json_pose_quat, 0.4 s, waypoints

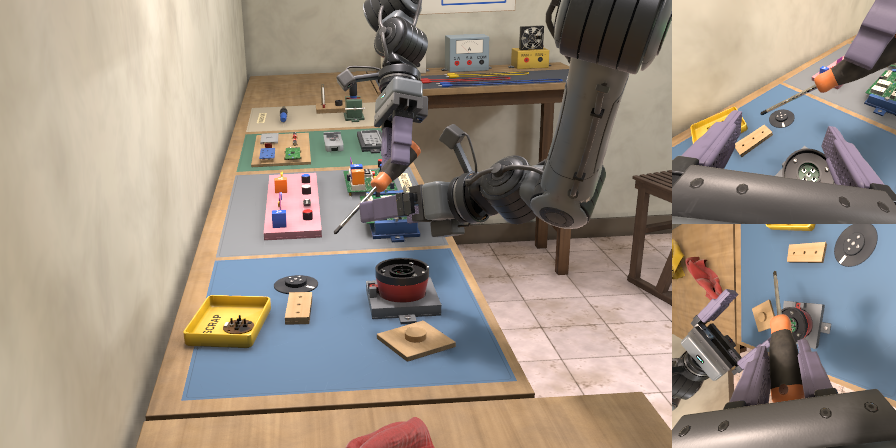R 343 -60 204, 13 59 -80, 25 -80 -55, 34. L 364 53 158, 68 -65 -32, -73 -63 -28, 94. Base. Camera 505 1181 544, -5 -94 -33, -100 7 -4
{"right": {"position": [0.343, -0.060, 0.204], "rotation": [0.300, -0.943, -0.099, -0.102], "gripper": 0.034}, "left": {"position": [0.364, 0.053, 0.158], "rotation": [0.134, 0.703, -0.410, 0.565], "gripper": 0.094}, "base": [0.000, 0.000, 0.000]}

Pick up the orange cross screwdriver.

{"right": {"position": [0.364, -0.007, 0.242], "rotation": [0.133, -0.984, -0.117, 0.009], "gripper": 0.024}, "left": {"position": [0.387, 0.067, 0.176], "rotation": [0.189, 0.530, -0.580, 0.589]}}
